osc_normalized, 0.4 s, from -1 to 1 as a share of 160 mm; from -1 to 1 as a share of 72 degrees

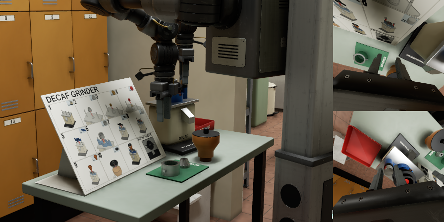R 535 -108 239, 1 0 -100, -89 45 -1, 31. L 403 96 151, 0 0 -100, 40 -92 0, 39. Base. Camera -814 1095 510, 75 -62 -21, -64 -77 0

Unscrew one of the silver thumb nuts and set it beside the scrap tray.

[-0.004, 0.000, 0.000, 0.003, 0.002, -0.452, 0.68, 0.000, 0.000, 0.000, 0.000, 0.000, 0.000, 0.29, 0.000, 0.000, 0.000]
